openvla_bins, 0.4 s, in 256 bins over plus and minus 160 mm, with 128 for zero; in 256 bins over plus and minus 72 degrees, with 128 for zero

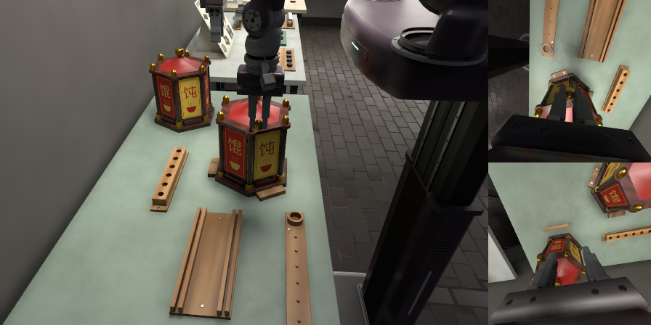R -81 -385 1063, -2 80 60, -9 59 -80, 49. L 33 -92 789, -2 81 58, -100 -6 6, 17. Base. Camera 646, 1 -81 -59

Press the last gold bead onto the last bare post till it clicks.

128 128 128 128 128 128 132 118 111 164 128 129 128 0 128 128 128
